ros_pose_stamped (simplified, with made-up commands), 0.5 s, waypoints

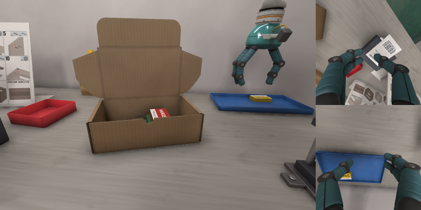R 312 -580 117, 0 0 -100, 66 75 0, 72, tips 0 -45 146, 12 44 147, -12 44 147. L 602 48 162, -1 -8 -100, 12 99 -8, 24, tips 0 21 145, 12 -20 146, -12 -20 146. Base. Head -42 21. Camera 174 -63 209, 69 -63 -36, -67 -74 0
right_pose: {position: {x: 0.3119, y: -0.5802, z: 0.1172}, orientation: {x: -0.354, y: -0.935, z: -0.001, w: 0.001}}
right_gripper: {position: 0.0717}
right_thumb: {thumb_x: 0.0000, thumb_y: -0.0448, thumb_z: 0.1456}
right_index: {index_x: 0.0115, index_y: 0.0437, index_z: 0.1466}
right_middle: {middle_x: -0.0115, middle_y: 0.0443, middle_z: 0.1467}
left_pose: {position: {x: 0.6019, y: 0.0477, z: 0.1617}, orientation: {x: -0.060, y: -0.997, z: 0.041, w: 0.005}}
left_gripper: {position: 0.0240}
left_thumb: {thumb_x: 0.0000, thumb_y: 0.0213, thumb_z: 0.1453}
left_index: {index_x: 0.0115, index_y: -0.0198, index_z: 0.1464}
left_middle: {middle_x: -0.0115, middle_y: -0.0197, middle_z: 0.1464}
base: {forward: 0.0000, left: 0.0000, turn_left: 0.000}
head: {pan: -0.737, tilt: 0.368}

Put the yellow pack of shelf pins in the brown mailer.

right_pose: {position: {x: 0.3133, y: -0.7549, z: 0.0772}, orientation: {x: -0.380, y: -0.925, z: 0.002, w: 0.005}}
right_gripper: {position: 0.0722}
right_thumb: {thumb_x: 0.0000, thumb_y: -0.0450, thumb_z: 0.1456}
right_index: {index_x: 0.0115, index_y: 0.0446, index_z: 0.1465}
right_middle: {middle_x: -0.0115, middle_y: 0.0445, middle_z: 0.1468}
left_pose: {position: {x: 0.6019, y: 0.0478, z: 0.1615}, orientation: {x: -0.060, y: -0.997, z: 0.041, w: 0.005}}
left_gripper: {position: 0.0243}
left_thumb: {thumb_x: 0.0000, thumb_y: 0.0214, thumb_z: 0.1451}
left_index: {index_x: 0.0115, index_y: -0.0204, index_z: 0.1464}
left_middle: {middle_x: -0.0115, middle_y: -0.0201, middle_z: 0.1465}
base: {forward: 0.0001, left: -0.0001, turn_left: 0.000}
